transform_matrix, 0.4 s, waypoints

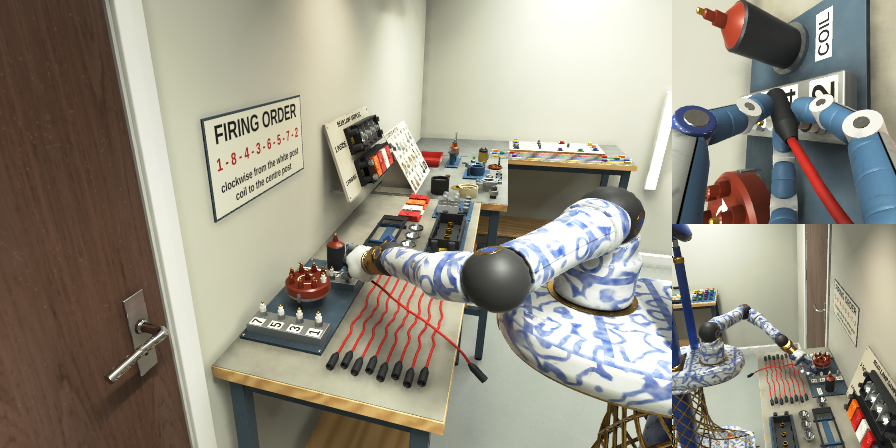R 610 -109 76, 60 -64 -48, -33 35 -88, 12, tips 0 -17 147, 11 8 147, -10 6 147. Base. Camera 271 894 623, 32 -87 -37, -94 -34 -3
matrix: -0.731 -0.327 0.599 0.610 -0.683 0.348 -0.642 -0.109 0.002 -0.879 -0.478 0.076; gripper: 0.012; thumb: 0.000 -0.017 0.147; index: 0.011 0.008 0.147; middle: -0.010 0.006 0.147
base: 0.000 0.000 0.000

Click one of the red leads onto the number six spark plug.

matrix: -0.731 -0.328 0.598 0.609 -0.682 0.361 -0.636 -0.110 -0.008 -0.873 -0.488 0.087; gripper: 0.013; thumb: 0.000 0.006 0.134; index: -0.016 -0.010 0.125; middle: 0.016 -0.009 0.127
